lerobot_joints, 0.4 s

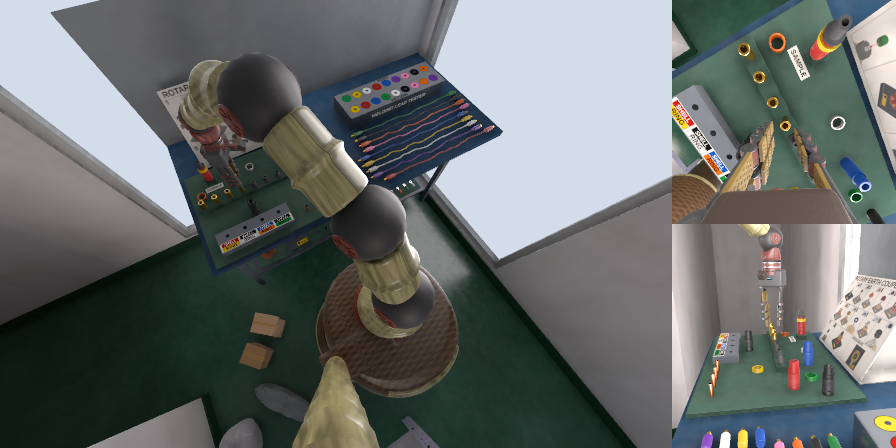R joints -20 32 20 78 0 50 -46, 662 224 978, 0 0 -100, 91 -41 0, 33. Torso joints 267. Camera 33 166 1735, 36 -20 -91, -48 -88 1
{"j1.pos": -19.5, "j2.pos": 32.1, "j3.pos": 19.5, "j4.pos": 78.2, "j5.pos": -0.2, "j6.pos": 49.9, "j7.pos": -45.9, "grip.pos": 25, "t1.pos": 266.6}

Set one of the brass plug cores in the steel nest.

{"j1.pos": -19.5, "j2.pos": 32.4, "j3.pos": 19.9, "j4.pos": 78.4, "j5.pos": -0.1, "j6.pos": 49.0, "j7.pos": -45.9, "grip.pos": 25, "t1.pos": 266.6}
